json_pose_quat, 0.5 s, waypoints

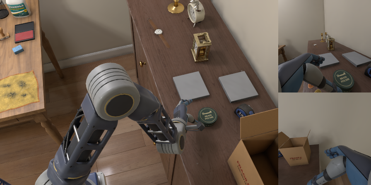R 563 -127 271, 30 68 -67, 88 -47 -9, 81, tips 13 -10 103, 18 89 104, 3 90 105, -11 90 102. L 676 323 92, 73 12 -67, 8 -99 -10, 81, tips 13 10 103, 18 -89 104, 3 -89 105, -11 -90 102. Camera 410 -114 987, 8 54 -84, 97 -24 -6
{"right": {"position": [0.563, -0.127, 0.271], "rotation": [0.244, -0.794, -0.452, -0.326], "gripper": 0.081, "thumb": [0.013, -0.010, 0.103], "index": [0.018, 0.089, 0.104], "middle": [0.003, 0.090, 0.105], "ring": [-0.011, 0.090, 0.102]}, "left": {"position": [0.676, 0.323, 0.092], "rotation": [0.060, -0.914, -0.017, -0.401], "gripper": 0.081, "thumb": [0.013, 0.010, 0.103], "index": [0.018, -0.089, 0.104], "middle": [0.003, -0.089, 0.105], "ring": [-0.011, -0.090, 0.102]}}

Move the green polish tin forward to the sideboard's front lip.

{"left": {"position": [0.746, 0.329, 0.024], "rotation": [0.062, -0.914, -0.014, -0.400]}}
